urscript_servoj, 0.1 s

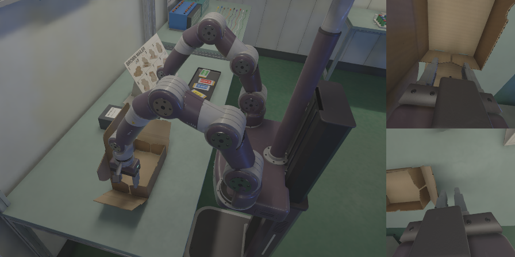R joints 3 24 18 106 12 23 -15, 462 -189 918, 15 8 -99, 4 -100 -7, 20. L joints -4 28 30 91 -1 30 -86, 459 166 865, 1 1 -100, -100 2 -1, 60. Torso joints 687. Base. Camera 129 670 1679, 14 -72 -68, -97 -24 6
servoj([0.0459, 0.4133, 0.3168, 1.8585, 0.2078, 0.4094, -0.2628]) # right
rq_move(200) # right
servoj([-0.0626, 0.4903, 0.5290, 1.5875, -0.0242, 0.5219, -1.5091]) # left
rq_move(93) # left
set_torso([0.687])
set_base([0.000, 0.000, 0.0000])

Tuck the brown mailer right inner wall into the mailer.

servoj([0.0512, 0.4359, 0.3231, 1.8455, 0.1901, 0.3762, -0.2336]) # right
servoj([-0.0630, 0.4991, 0.5368, 1.5873, -0.0166, 0.5060, -1.5110]) # left
set_base([0.000, 0.000, -0.0003])
